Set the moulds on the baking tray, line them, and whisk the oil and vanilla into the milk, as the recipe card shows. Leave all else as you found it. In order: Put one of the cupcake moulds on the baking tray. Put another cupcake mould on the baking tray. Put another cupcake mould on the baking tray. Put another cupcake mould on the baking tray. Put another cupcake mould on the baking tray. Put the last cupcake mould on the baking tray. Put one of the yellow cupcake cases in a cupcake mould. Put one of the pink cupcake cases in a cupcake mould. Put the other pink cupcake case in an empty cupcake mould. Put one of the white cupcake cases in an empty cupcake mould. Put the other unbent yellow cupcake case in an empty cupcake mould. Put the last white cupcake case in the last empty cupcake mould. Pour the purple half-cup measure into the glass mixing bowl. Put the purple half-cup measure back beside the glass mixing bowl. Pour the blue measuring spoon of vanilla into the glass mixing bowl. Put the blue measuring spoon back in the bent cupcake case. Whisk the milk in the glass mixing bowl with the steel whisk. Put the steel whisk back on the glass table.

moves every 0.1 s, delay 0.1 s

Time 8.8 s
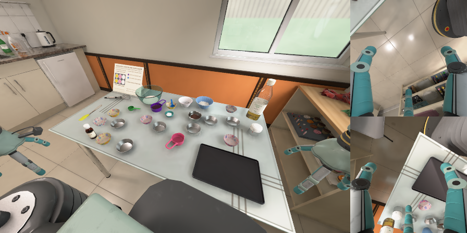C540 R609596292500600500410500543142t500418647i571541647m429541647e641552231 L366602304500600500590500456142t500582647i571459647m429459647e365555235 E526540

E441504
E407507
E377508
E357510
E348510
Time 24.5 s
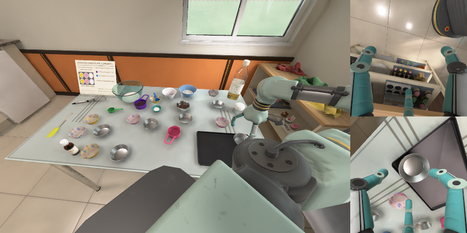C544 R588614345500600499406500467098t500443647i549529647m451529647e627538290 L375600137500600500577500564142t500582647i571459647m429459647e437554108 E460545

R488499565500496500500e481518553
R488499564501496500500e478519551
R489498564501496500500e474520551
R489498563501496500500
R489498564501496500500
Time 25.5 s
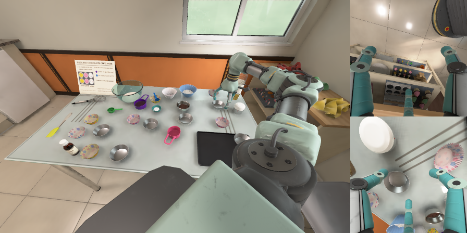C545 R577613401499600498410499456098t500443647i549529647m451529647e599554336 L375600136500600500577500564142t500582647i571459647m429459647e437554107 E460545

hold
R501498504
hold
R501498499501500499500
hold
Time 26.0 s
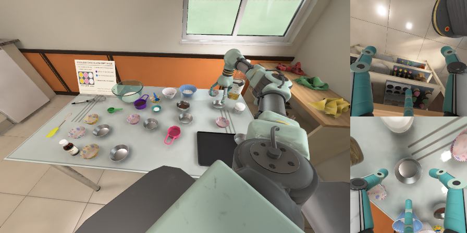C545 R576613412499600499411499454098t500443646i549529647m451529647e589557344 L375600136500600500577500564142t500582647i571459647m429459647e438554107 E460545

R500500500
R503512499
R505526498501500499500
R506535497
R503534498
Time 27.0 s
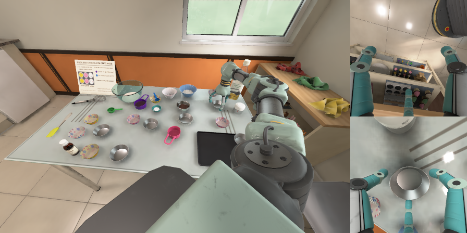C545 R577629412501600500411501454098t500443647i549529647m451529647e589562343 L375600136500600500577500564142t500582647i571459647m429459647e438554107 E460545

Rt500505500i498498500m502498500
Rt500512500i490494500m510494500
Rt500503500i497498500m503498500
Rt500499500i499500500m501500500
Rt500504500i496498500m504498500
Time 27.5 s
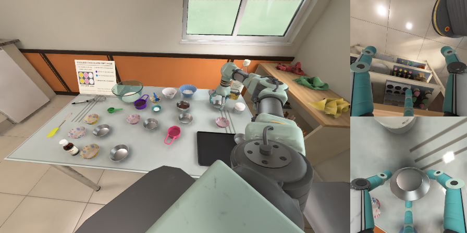C545 R577629412501600500411501454084t500451647i544525647m456525647e589562343 L375600136500600500577500564142t500582647i571459647m429459647e438554107 E460545

Rt500504500i496498500m504498500
Rt500501500i498499500m502499500
Rt500501500i498499500m502499500
Rt500503500i497498500m503498500
Rt500503500
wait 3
R500496499
R500491499
R500485499
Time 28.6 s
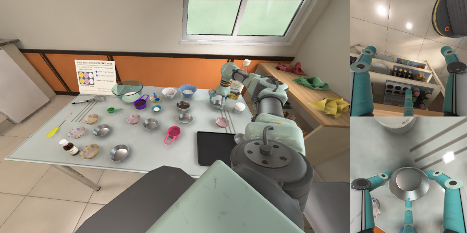C545 R577629412501600500411501454081t500452647i542524647m458524647e589562343 L375600136500600500577500564142t500582647i571459647m429459647e438554107 E460545

R500479499
R500471499
R500465497500499500500
R502468485500495500500
R505475470500490500500
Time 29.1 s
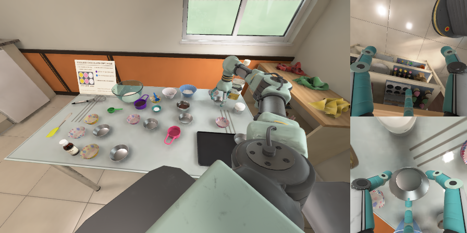C545 R577619412501600500411501454081t500452647i542524647m458524647e590559343 L375600136500600500577500564142t500582647i571459647m429459647e438554107 E460545

R509485455500486500500
R510491446500483500500
R510495441499481501500
R509495441499480501500e539480456
R509495441499480501500e534483456
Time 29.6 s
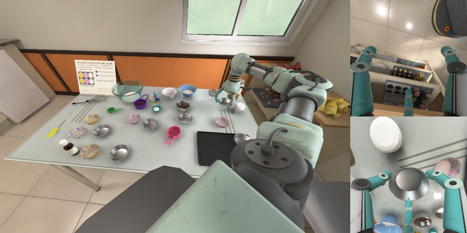C545 R580613394501600501423502436081t500452647i542524647m458524647e607551329 L375600136500600500577500564142t500582647i571459647m429459647e437554107 E460545

R508496445499482500500
R506497461499487500500
R503499480
hold
hold
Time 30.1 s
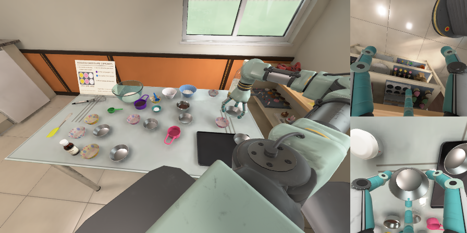C544 R583611374501600501440502420081t500452647i542524647m458524647e618545314 L375600137500600500577500564142t500582647i571459647m429459647e437554108 E460545

hold
Ri497499499m504499499 B500501500
B503507495
R500498499 B507519487
B512533477
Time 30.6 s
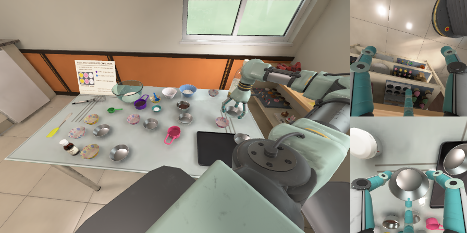C545 R583612374501600500440501420081t500452647i542524646m458525647e617545313 L375600136500600500577500564142t500582647i571459647m429459647e436554107 E460545

B517545469
B521554463
B523559460
B524560459
B523557460
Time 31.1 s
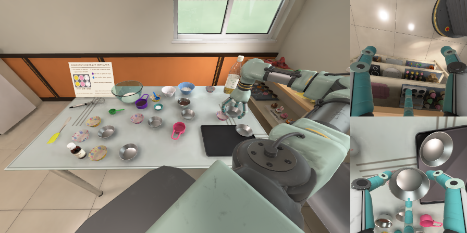C544 R583611374501600501440501420081t500452647i542524646m458525646e618545314 L375600136500600500577500564142t500582647i571459647m429459647e437554108 E460545

B520551465
B515541472
B510528480
B505514490
hold
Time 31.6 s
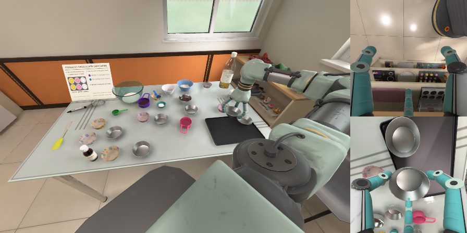C544 R584611374501600501440501420081t500452647i542524646m458525646e620545314 L376601137500600500577500564142t500582647i571459647m429459647e439554108 E460545

hold
Ri496500500m502498500
hold
R498497498500500500500
R499498499
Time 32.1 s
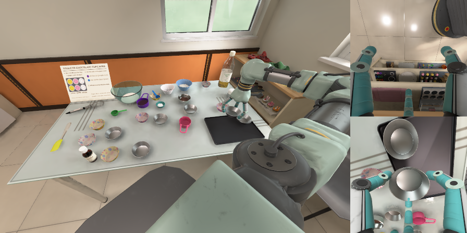C545 R583612374501600500440501420081t500452647i542525646m458524646e617545313 L375600136500600500577500564142t500582647i571459647m429459647e437554107 E460545

hold
hold
Ri498498500m503499500
hold
hold
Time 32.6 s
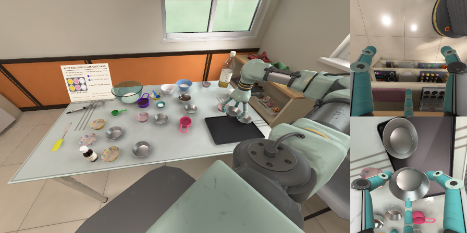C545 R583612374501600500440501420081t500452647i541525646m457524646e618545313 L375600137500600500577500564142t500582647i571459647m429459647e437554107 E460545

R500513498t500503500i496498500m506498500
R501528497t500508499i490495499m511495499
R501536497t500513498i483491497m517491497
R501533499500500501500t500513498i482490497m518490497
R500525500t500512498
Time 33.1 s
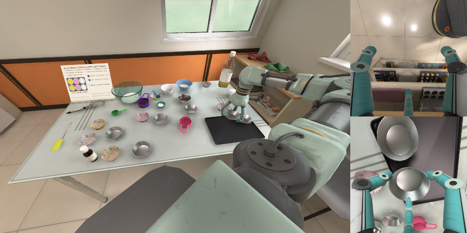C545 R584619373501600500440501420078t500454647i541524646m459524647e617545314 L375600137500600500577500564142t500582647i571459647m429459647e437554107 E460545

R500518499t500508498i488493498m512493498
R500509499t500503500i496498500m504498500
Rt500499500i501501500m499501500
Rt500498500i502501500m498501500
Rt500497500i503502500m497502500
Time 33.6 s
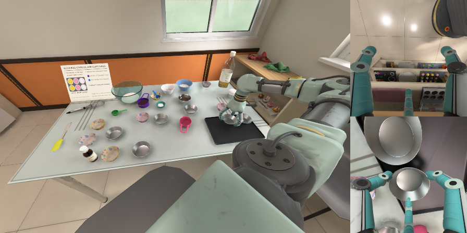C545 R583627373500600500440500420081t500453646i542525647m458525647e617547315 L375600137500600500577500564142t500582647i571459647m429459647e437554107 E460545

Rt500496500i503502500m497502500
Rt500491500i507504500m493504500
Rt500493500i505503500
Rm497501500
Rm499500500
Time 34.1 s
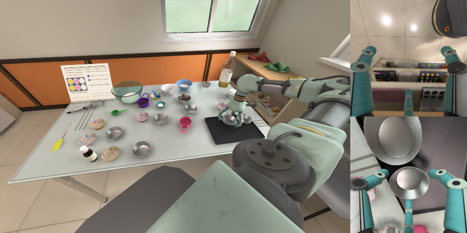C545 R583627373500600500440500420097t500444646i549529647m451529647e617546315 L375600137500600500577500564142t500582647i571459647m429459647e437554107 E460545

Ri501500500
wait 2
R500481499
R497465499
R486458498
R473467496
R456481494
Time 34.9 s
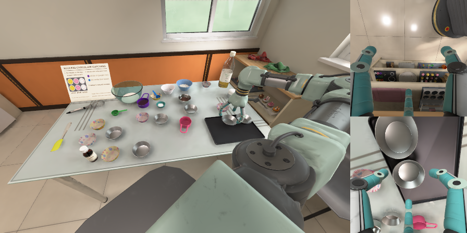C545 R581617373500600500440500420098t500443646i549529647m451529647e617545314 L375600137500600500577500564142t500582647i571459647m429459647e437554107 E460545

R445492493
R438498490
R437499488
R437498485
R437498483
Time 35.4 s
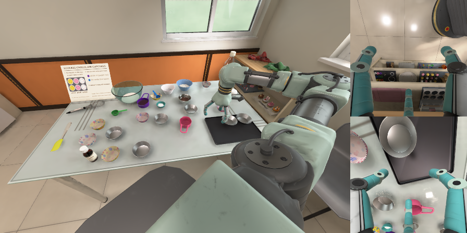C545 R556614369500600500440500420098t500443646i549529647m451529647e611548323 L375600137500600500577500564142t500582647i571459647m429459647e437554107 E460545

R437499481
R438499480
R439498479e460516534
R440498478e456512533
R441498476
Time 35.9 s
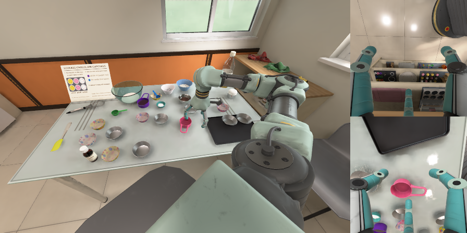C545 R528614360500600500440500420098t500443646i549529647m451529647e597556338 L375600137500600500577500564142t500582647i571459647m429459647e437554107 E460545

R441498475500499500500
R442498473
R442498472
R443498471
R443498470
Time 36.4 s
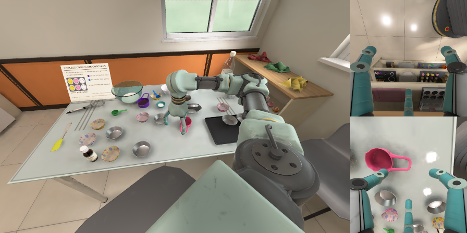C545 R502613349501600500440500420098t500443646i549529647m451529647e574560351 L375600136500600500577500564142t500582647i571459647m429459647e438554107 E460545

R444499469
R444498469
R445499468
R445498467
R446498465e433501498
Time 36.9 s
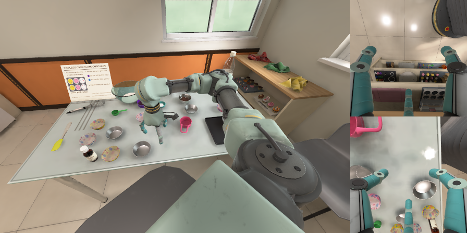C545 R477613335501600500440501420098t500443646i549529647m451529647e545560358 L375600136500600500577500564142t500582647i571459647m429459647e438554107 E460545

R450498466500499501500
R467499476
R485499488
hold
hold
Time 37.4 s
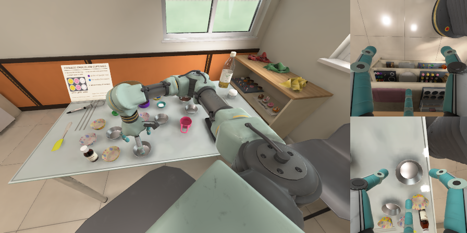C545 R461613324501600500441501419098t500443646i549529647m451529647e523560356 L376601136500600500577500564142t500582647i571459647m429459647e439554107 E460545

hold
hold
hold
R501515500
R501530500
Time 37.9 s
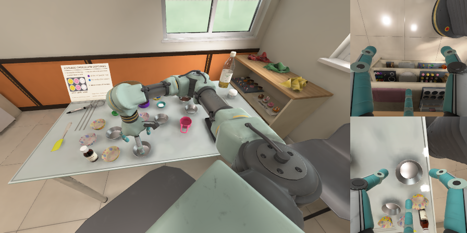C545 R461613324500600500441500419098t500443646i549529647m451529647e523560356 L375601136500600500577500564142t500582647i571459647m429459647e438554107 E460545

R502539500
R501535500
R501526500
R501518500
R501509500
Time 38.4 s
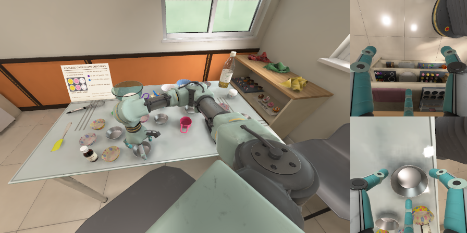C545 R460628324500600500441500419098t500443646i549529647m451529647e524571355 L375600136500600500577500564142t500582647i571459647m429459647e438554107 E460545

hold
hold
Rt500504500i496498500m503498500
Rt500511500i490494500m510494500
Rt500502500i497498500m503498500
Rt500499500i498499500m501499500
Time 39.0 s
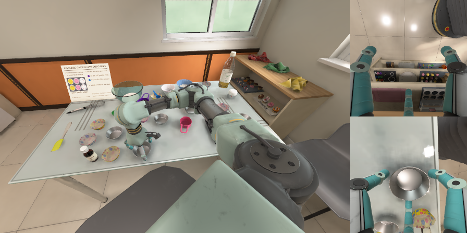C545 R460630324500600500441500419089t500448646i545526647m454527647e524573354 L375600136500600500577500564142t500582647i571459647m429459647e438554107 E460545

Rt500504500i496498500m504498500
Rt500504500i496498500m504498500
Rt500502500i498499500m502499500
Rt500502500i497498500m503498500
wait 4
R502499500
hold
hold
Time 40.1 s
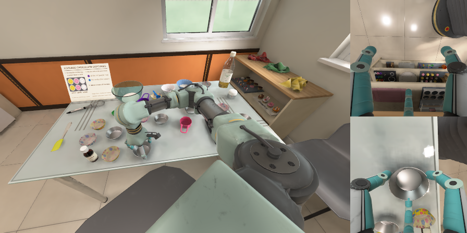C545 R461630324500600500441500419082t500451647i542524647m458524647e524573354 L375601136500600500577500564142t500582647i571459647m429459647e438554107 E460545

R502495500
R501490500
R501483500
R501477500e498486503
R503468501
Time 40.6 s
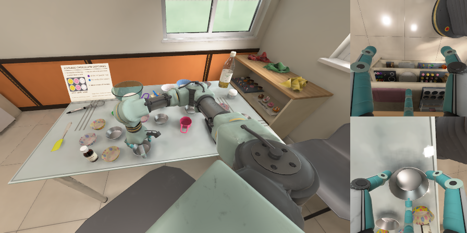C545 R461626325500600500441500419082t500451647i542524647m458524647e524570355 L375600136500600500577500564142t500582647i571459647m429459647e438554107 E460545

R507463504
R520469513
R533480523
R546491531
R551495534e559501501
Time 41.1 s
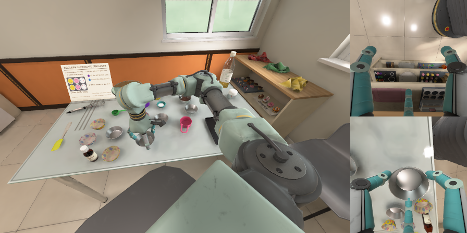C545 R468614330500600500441500419082t500451647i542524647m458524647e530561357 L376600136500600500577500564142t500582647i571459647m429459647e439554107 E460545

R554498533499499500500
R554498532
R555498531
R556497530501499499500
R557498529
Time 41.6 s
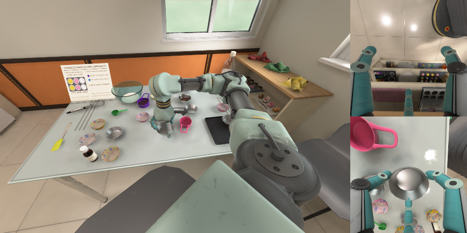C545 R491613344499600499442499419082t500451647i542524647m458524647e558561356 L375600136500600500577500564142t500582647i571459647m429459647e438554107 E460545

R557497528
R558498527500499500500
R558497525
R559498524
R559497522
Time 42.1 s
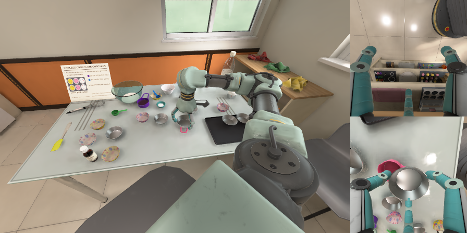C545 R516612357500600500443500418082t500451647i542524647m458524647e583558347 L375600136500600500577500564142t500582647i571459647m429459647e438554107 E460545

R560498521
R560497519500499500500
R561498517
R561497516
R561498514501499499500
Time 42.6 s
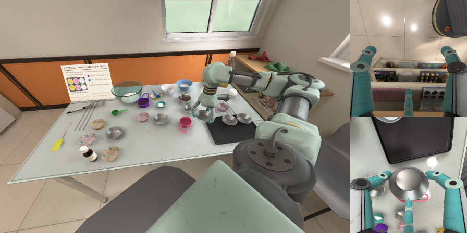C545 R543612366500600499444499417082t500451647i542524647m458524647e603553333 L375600136500600500577500564142t500582647i571459647m429459647e438554107 E460545

R558497512
R541498508
R521498504500500500500
hold
R500499499
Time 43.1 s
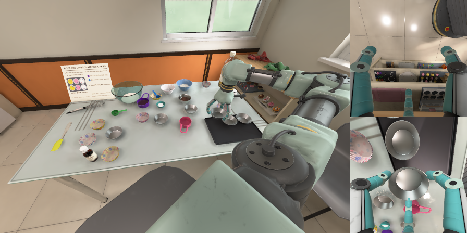C545 R561611371500600500445500417082t500451647i542524647m458524647e612547323 L375600137500600500577500564142t500582647i571459647m429459647e437554107 E460545

hold
R499501499t500504499i496497499m504497499
R497514498t500508499i490494498m510493498
R495528497t500513498i484490497m516490497
R496536497t500514498i483490497m517490497
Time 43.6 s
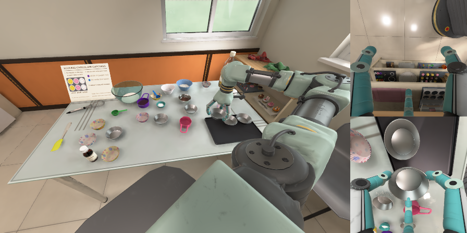C545 R561614370500600500444500417079t500452646i541523646m459523646e612548323 L375600137500600500577500564142t500582647i571459647m429459647e437554107 E460545

R498534498
R500526499
R500518499t500510499i488492498m512493498
Rt500503500i496497500m504497500
R500503499t500499500i501500500m499500500
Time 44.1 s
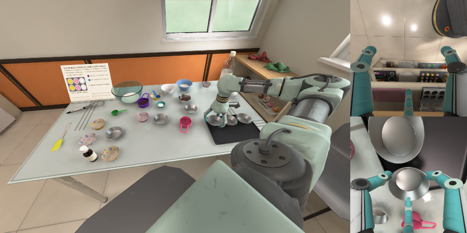C545 R560627370500600500445500417078t500452646i540523646m459523646e610549325 L375600137500600500577500564142t500582647i571459647m429459647e437554107 E460545

Rt500498500i502501500m498501500
Rt500497500i502502500m497502500
Rt500496500i503502500m497502500
Rt500493500i507504500m494504500
hold
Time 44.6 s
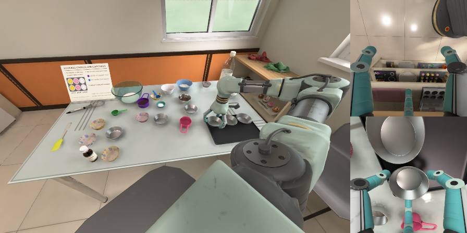C545 R560627370500600500445500417087t500447646i544526646m455526647e610550325 L375600137500600500577500564142t500582647i571459647m429459647e437554107 E460545

Rt500497500
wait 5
R500499499
hold
hold
R500482499
R498466500
R490459501500501501500
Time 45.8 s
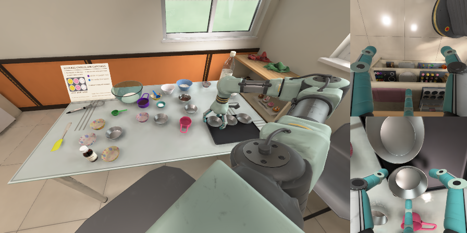C545 R560626369500600500445500417097t500443646i549528646m451528647e610549325 L375600137500600500577500564142t500582647i571459647m429459647e437554107 E460545

R478466501500504500500
R462480503500507500500
R449490505500509500500
R442497505500510500500
R440498505500511500500
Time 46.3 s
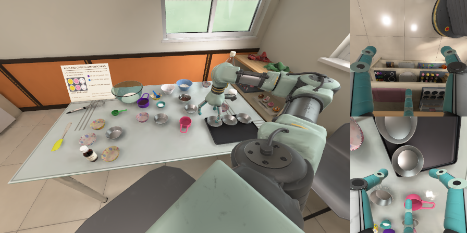C545 R548614371500600500439500421098t500443646i549528646m451528647e605551330 L375600137500600500577500564142t500582647i571459647m429459647e437554107 E460545

R440498505500511500500e457514535
R440497505500511500500e453512533
R440497505500511500500e450510531
R440498504500511500500e449508528
R440499505500511501500e447507525
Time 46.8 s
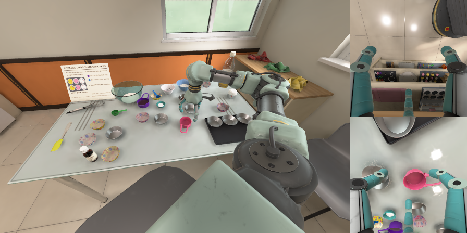C545 R521613373500600500427500432098t500443646i549528646m451528647e586559346 L375600136500600500577500564142t500582647i571459647m429459647e438554107 E460545

R441498505500511500500
R441498505500511500500
R441497505501510500500
R441498504501510501500
R444497504501510501500
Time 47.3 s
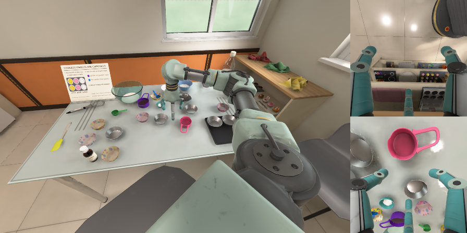C545 R495613375501600499416500446098t500443646i549528646m451528647e561560355 L375600136500600500577500564142t500582647i571459647m429459647e438554107 E460545

R462498503
R482498501
hold
R502499499500501501500
R502499500
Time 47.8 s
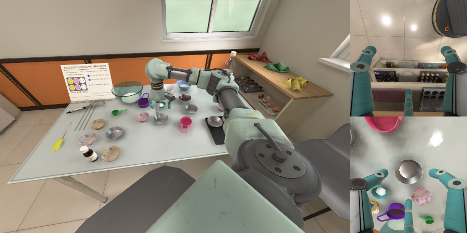C545 R479613376500600500412500453098t500443646i549528646m451528647e547560357 L375600136500600500577500564142t500582647i571459647m429459647e438554107 E460545

hold
R501502500
R501515500
R502530500
R502538500
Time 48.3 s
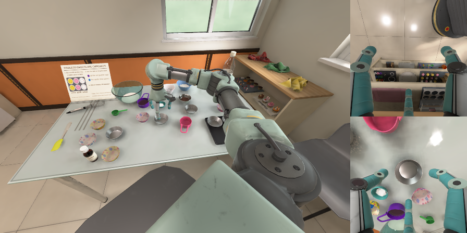C545 R479614376500600500411500454098t500443646i549528646m451528647e547561357 L375600136500600500577500564142t500582647i571459647m429459647e438554107 E460545

R501536500
R501527499
R501518499
R501509499
hold
